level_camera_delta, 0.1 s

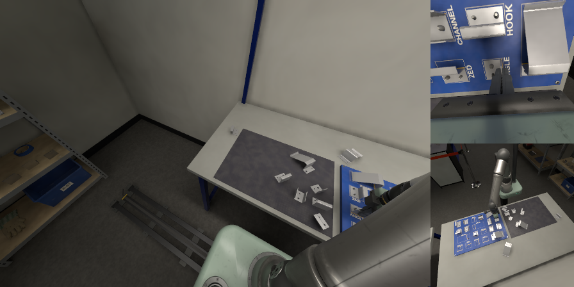R 589 619 153, 0 100 0, -49 0 -87, 1. Base. Camera 660, 0 77 64, 100 0 0

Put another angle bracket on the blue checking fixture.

R500500500500500500512 B500500500
